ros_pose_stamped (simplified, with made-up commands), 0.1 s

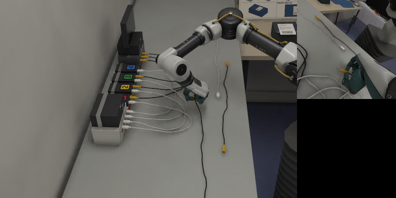R 315 -464 883, 6 -19 -98, -88 45 -14, 0, tips 18 37 106, 19 56 108, 7 46 62, -10 43 55, -22 42 50. Base. Camera 1033 451 1815, -38 -69 -62, -84 54 -8
pose: {position: {x: 0.3147, y: -0.4636, z: 0.8829}, orientation: {x: 0.516, y: -0.850, z: 0.099, w: 0.025}}
gripper: {position: 0.0000}
thumb: {thumb_x: 0.0177, thumb_y: 0.0368, thumb_z: 0.1055}
index: {index_x: 0.0189, index_y: 0.0558, index_z: 0.1084}
middle: {middle_x: 0.0066, middle_y: 0.0456, middle_z: 0.0619}
ring: {ring_x: -0.0103, ring_y: 0.0431, ring_z: 0.0552}
little: {little_x: -0.0223, little_y: 0.0425, little_z: 0.0503}
base: {forward: 0.0000, left: 0.0000, turn_left: 0.000}

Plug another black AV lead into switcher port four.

pose: {position: {x: 0.3146, y: -0.4634, z: 0.8829}, orientation: {x: 0.515, y: -0.851, z: 0.099, w: 0.025}}
gripper: {position: 0.0004}
thumb: {thumb_x: 0.0196, thumb_y: 0.0499, thumb_z: 0.0984}
index: {index_x: 0.0217, index_y: 0.0418, index_z: 0.0984}
middle: {middle_x: 0.0066, middle_y: 0.0458, middle_z: 0.0617}
ring: {ring_x: -0.0104, ring_y: 0.0434, ring_z: 0.0546}
little: {little_x: -0.0220, little_y: 0.0426, little_z: 0.0502}
